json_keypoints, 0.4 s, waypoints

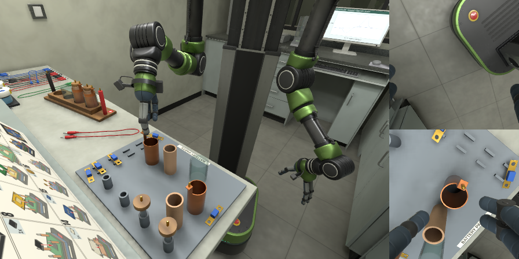R 442 -208 1013, 0 0 -100, -94 -34 0, 57, tips 0 -37 145, 12 37 147, -12 37 147. L 166 315 674, -11 -10 -99, -69 -71 15, 126, tips 0 75 145, 12 -74 147, -12 -74 147. Base. Camera 871 82 1337, -79 -26 -56, -35 93 6
{"right": {"points": [442.2, -207.7, 1132.8, 478.4, -194.4, 1012.8, 406.0, -220.9, 1012.8], "thumb": [0.0, -37.4, 145.3], "index": [11.5, 36.6, 146.8], "middle": [-11.5, 36.9, 146.7]}, "left": {"points": [179.4, 326.4, 792.7, 115.4, 263.2, 684.7, 216.7, 366.3, 663.3], "thumb": [0.0, 75.2, 145.4], "index": [11.5, -74.1, 146.5], "middle": [-11.5, -74.1, 146.5]}, "base": [0.0, 0.0, 0.000]}

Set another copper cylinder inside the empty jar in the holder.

{"right": {"points": [443.2, -208.1, 1083.7, 479.3, -195.0, 963.7, 406.8, -221.5, 963.8], "thumb": [0.0, -36.9, 145.6], "index": [11.5, 36.9, 147.0], "middle": [-11.5, 36.9, 146.8]}, "left": {"points": [179.5, 326.8, 792.4, 115.5, 263.7, 684.4, 216.8, 366.7, 663.0]}, "base": [0.0, -0.1, 0.000]}
